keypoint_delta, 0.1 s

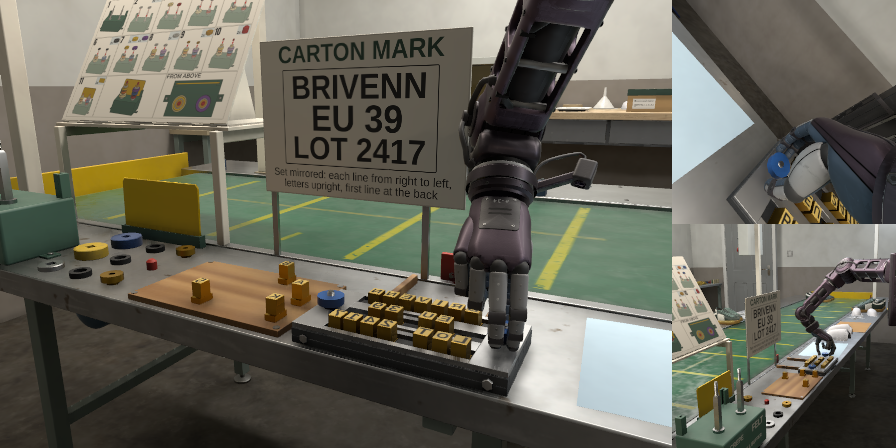R 152 212 453, -1 100 0, -32 0 -95, 33, tips 13 16 104, 20 62 105, 6 62 106, -8 34 55, -18 33 49. Base. Camera 242, 0 24 97, 100 1 0

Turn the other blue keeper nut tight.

R500500499474499507526499494t500500500i500500500m500500500r500500500l501499501
